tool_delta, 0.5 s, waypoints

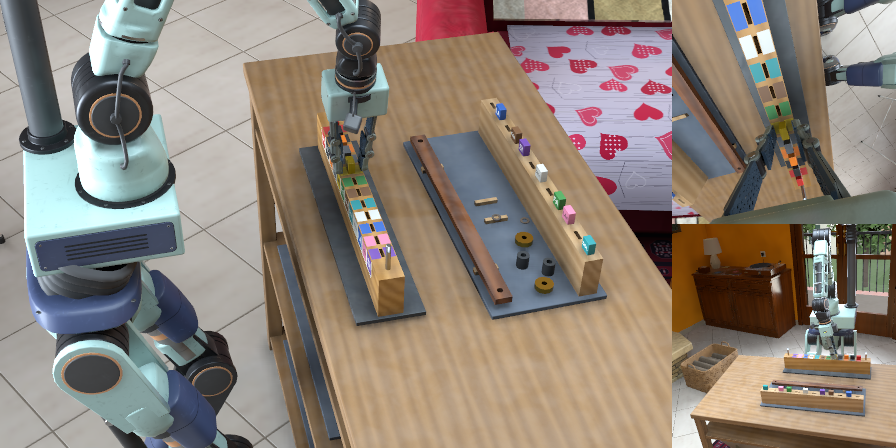R 11 1057 1460, -4 98 20, -98 0 -21, 30. Base. Camera 1169, -1 63 77, 100 1 0

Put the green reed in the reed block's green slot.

R497486448500501500500 B500500500
